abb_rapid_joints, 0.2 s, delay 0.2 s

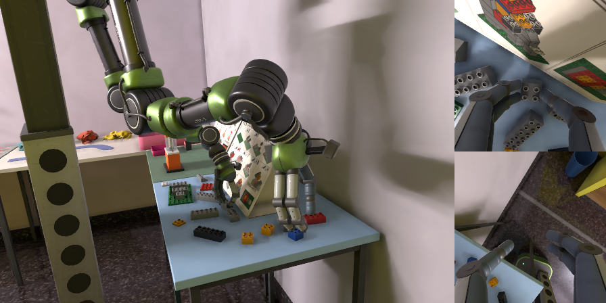R joints 78 7 97 41 -101 81, 248 -652 232, 7 -19 -98, -90 -43 2, 52, tips 0 -35 145, 12 34 146, -12 34 146. L joints -42 8 61 34 -41 123, 391 -110 25, 0 2 -100, 21 -98 -2, 25, tips 0 22 144, 12 -20 146, -12 -20 147. Torso joints 830. Base. Camera -111 -1032 492, 47 84 -26, 86 -50 -6
T_ROB_R: MoveAbsJ [78.3,7.3,97.0,41.5,-100.7,81.3], vmax, fine, tool0;
T_ROB_R: g_MoveTo 51.9;
T_ROB_R: Set_thumb [0.0,-35.2,145.3];
T_ROB_R: Set_index [11.5,33.7,146.5];
T_ROB_R: Set_middle [-11.5,33.8,146.4];
T_ROB_L: MoveAbsJ [-41.7,8.0,61.4,34.2,-41.4,123.4], vmax, fine, tool0;
T_ROB_L: g_MoveTo 25.4;
T_ROB_L: Set_thumb [0.0,22.3,144.1];
T_ROB_L: Set_index [11.5,-20.3,146.2];
T_ROB_L: Set_middle [-11.5,-20.2,146.6];
Set_torso [830.1];
Set_base [0.0,0.0,0.0];

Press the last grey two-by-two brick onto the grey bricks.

T_ROB_R: g_MoveTo 52.3;
T_ROB_R: Set_thumb [0.0,-35.2,145.1];
T_ROB_R: Set_index [11.5,34.4,146.5];
T_ROB_R: Set_middle [-11.5,34.4,146.4];
T_ROB_L: MoveAbsJ [-41.7,7.1,64.4,32.9,-43.2,125.2], vmax, fine, tool0;
T_ROB_L: g_MoveTo 10.5;
T_ROB_L: Set_thumb [0.0,-1.4,134.2];
T_ROB_L: Set_index [11.5,-1.0,139.2];
T_ROB_L: Set_middle [-11.5,-1.0,139.6];
